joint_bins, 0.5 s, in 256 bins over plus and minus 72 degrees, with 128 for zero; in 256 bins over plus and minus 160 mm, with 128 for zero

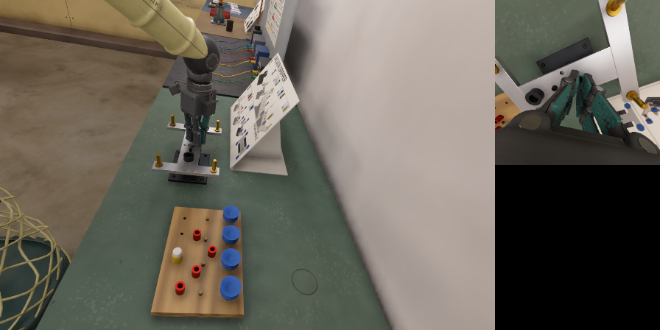R joints 138 -3 29 89 -20 -54 82, 773 56 957, -1 1 -100, 71 70 0, 8. Torso joints 537. Camera 762 -584 1390, 21 75 -62, 98 -13 17

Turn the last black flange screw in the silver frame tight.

129 126 126 129 131 129 137 41 128
